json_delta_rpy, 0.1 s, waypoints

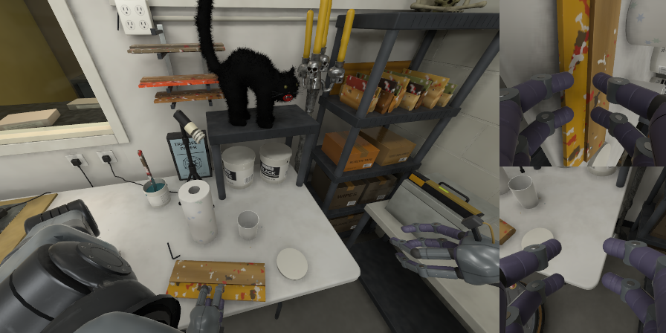R 580 -170 1034, 31 68 -66, 91 -42 0, 45, tips 22 -32 176, 22 32 176, -22 32 176, -22 -32 176. L 249 262 790, 67 39 -63, 55 32 78, 20, tips 22 20 176, 22 -19 175, -22 -20 175, -22 19 176. Head 32 38. Camera 123 46 1510, 67 42 -61, 53 -85 0

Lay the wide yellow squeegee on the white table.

{"right": {"position": {"x": 0.2, "y": -0.1, "z": 0.2}, "thumb": {"thumb_x": 0.0, "thumb_y": 0.1, "thumb_z": 0.0}, "index": {"index_x": 0.0, "index_y": -0.2, "index_z": 0.0}, "middle": {"middle_x": 0.0, "middle_y": -0.6, "middle_z": 0.6}, "ring": {"ring_x": 0.0, "ring_y": 0.1, "ring_z": 0.6}}, "left": {"position": {"x": -7.2, "y": -5.1, "z": 22.5}, "rotation": {"roll": -0.3, "pitch": 0.8, "yaw": -0.2}, "grip": 0.12, "thumb": {"thumb_x": 0.0, "thumb_y": -0.7, "thumb_z": 0.2}, "index": {"index_x": 0.0, "index_y": 1.3, "index_z": -0.3}, "middle": {"middle_x": 0.0, "middle_y": 1.2, "middle_z": -0.3}, "ring": {"ring_x": 0.0, "ring_y": 0.1, "ring_z": 0.0}}, "head": {"pan": 0.0, "tilt": 0.1}}
